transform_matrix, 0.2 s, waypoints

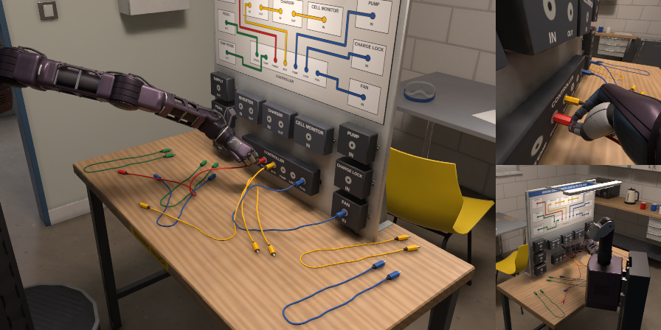R 381 -749 903, 50 -32 -80, -53 -85 1, 0, tips 11 32 104, 14 46 106, 6 36 55, -8 34 50, -18 33 45. Base. Camera -873 -1247 1568, 82 34 -45, 39 -92 0
matrix: 0.681 -0.534 0.501 0.381 -0.426 -0.846 -0.322 -0.749 0.596 0.006 -0.803 0.903; gripper: 0.000; thumb: 0.011 0.032 0.104; index: 0.014 0.046 0.106; middle: 0.006 0.036 0.055; ring: -0.008 0.034 0.050; little: -0.018 0.033 0.045
base: 0.000 0.000 0.000

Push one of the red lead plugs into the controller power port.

matrix: 0.680 -0.526 0.511 0.383 -0.421 -0.851 -0.315 -0.749 0.601 -0.001 -0.800 0.902; thumb: 0.013 0.037 0.102; index: 0.014 0.039 0.103; middle: 0.006 0.036 0.058; little: -0.017 0.033 0.045
